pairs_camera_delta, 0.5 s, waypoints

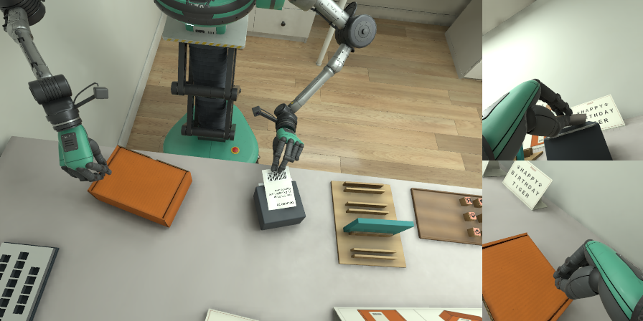R -345 27 736, 17 49 85, 17 84 -52, 0, tips 14 40 124, 22 48 125, 4 49 125, -13 51 122, -28 53 109. L 99 21 820, -28 95 -15, -20 10 97, 0, tips 15 -43 123, 24 -52 126, 6 -58 125, -10 -40 59, -22 -40 53. Base. Camera 1689, 6 -45 -89

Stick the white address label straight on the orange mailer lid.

R: position x=+0 y=+0 z=+0 grip=+1 thumb thumb_x=+0 thumb_y=+4 thumb_z=-1 index index_x=+0 index_y=+1 index_z=+0 middle middle_x=+0 middle_y=+0 middle_z=+0 ring ring_x=+0 ring_y=+0 ring_z=+0 little little_x=+0 little_y=+0 little_z=+0 | L: position x=-15 y=-38 z=-72 rotation rx=+0.6 ry=+0.6 rz=+1.5 grip=+1 thumb thumb_x=+1 thumb_y=-6 thumb_z=-2 index index_x=-2 index_y=+6 index_z=-2 middle middle_x=+1 middle_y=+2 middle_z=-2 ring ring_x=+0 ring_y=-2 ring_z=-3 little little_x=+0 little_y=-2 little_z=-2 | base forward=+0 left=+0 turn_left=+0.0
